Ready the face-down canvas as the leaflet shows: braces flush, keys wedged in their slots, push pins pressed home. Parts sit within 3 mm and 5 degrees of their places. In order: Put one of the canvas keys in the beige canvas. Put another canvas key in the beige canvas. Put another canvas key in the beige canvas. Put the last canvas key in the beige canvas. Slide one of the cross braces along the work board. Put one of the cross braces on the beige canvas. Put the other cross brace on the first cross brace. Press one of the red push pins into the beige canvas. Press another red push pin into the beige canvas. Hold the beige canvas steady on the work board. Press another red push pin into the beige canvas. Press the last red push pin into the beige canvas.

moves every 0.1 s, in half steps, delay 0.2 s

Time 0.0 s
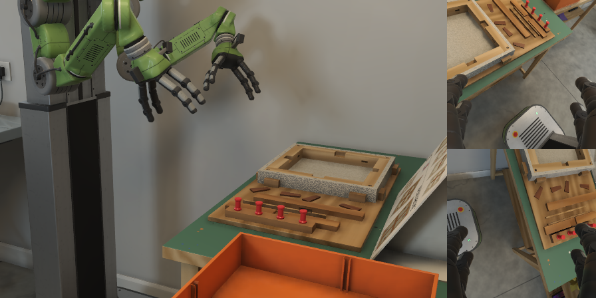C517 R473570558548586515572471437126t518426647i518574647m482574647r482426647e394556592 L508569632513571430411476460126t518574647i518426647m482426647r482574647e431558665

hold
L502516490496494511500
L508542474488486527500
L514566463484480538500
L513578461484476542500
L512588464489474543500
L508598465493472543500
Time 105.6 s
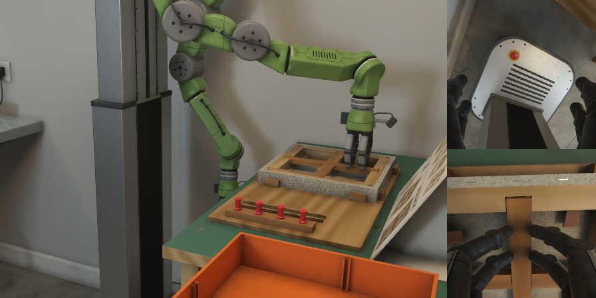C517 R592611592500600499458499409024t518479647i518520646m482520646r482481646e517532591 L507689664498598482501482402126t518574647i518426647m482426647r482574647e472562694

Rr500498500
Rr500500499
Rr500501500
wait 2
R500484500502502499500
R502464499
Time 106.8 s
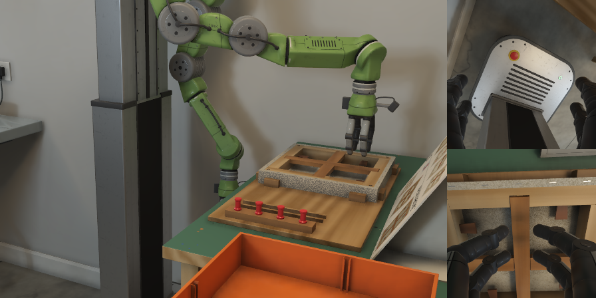C517 R593599592501600500457500410028t518478646i518522646m482522646r482478647e516528591 L507689664498598482501482402126t518574647i518426647m482426647r482574647e472562694

hold
hold
R498498499t500493503i500507503m500507503r500493503
Rt500480505i500524505m500524505r500476505
Rt500460502i500541502m500541502r500461502
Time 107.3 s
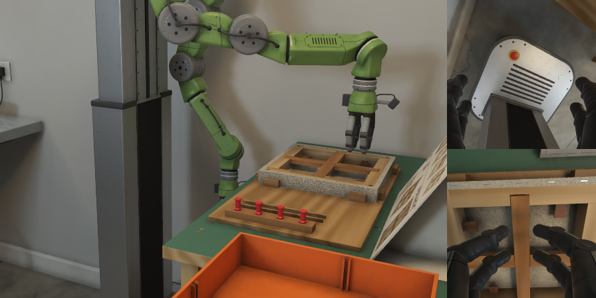C517 R593599592500600500457500410028t518478647i518522646m482522646r482477647e516528591 L508689664498598482501482402126t518574647i518426647m482426647r482574647e472562694

Rt500458498i500542498m500542498r500460498
Rt500472496i500530495m500530495r500470495
Rt500486496
Rt500493498i500506498
hold
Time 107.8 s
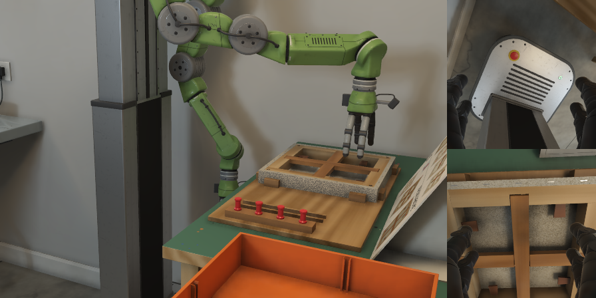C517 R593599592500600500457500410126t518429648i518572647m482572647r482429647e516528591 L507689664498598482501482402126t518574647i518426647m482426647r482574647e472562694

Rt500498500
R495498497t500505500i500497500m500497500r500502500
R485500477497504497500t500511500i500491500m500492500r500508500
R473500454496508493500t500512500i500488500m500488500r500512500
R468502443495510491500t500510500i500488500m500489500r500511500
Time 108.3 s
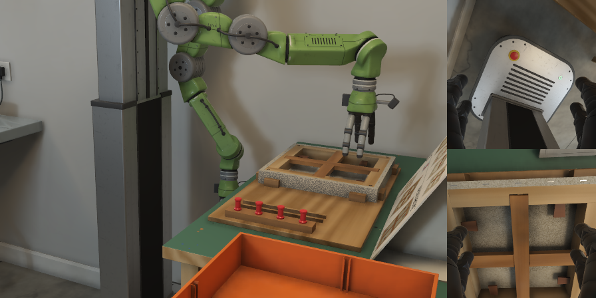C517 R592599591500600500457500410126t518428647i518572647m482571647r482428647e516528591 L507689664498598482501482402126t518574647i518426647m482426647r482574647e472562694

R467500441495512489500t500508500i500489500m500489500r500511500e453532483
R468502443495512491500t500506500i500488500m500489500r500511500e454530485
R468502443495512491500t500505500i500488500m500489500r500511500e456524486
R470500442493512492500t500506500i500488499m500489500r500511500e459520487
R468500443493510492500t500507500i500488494m500489495r500511496e459520489
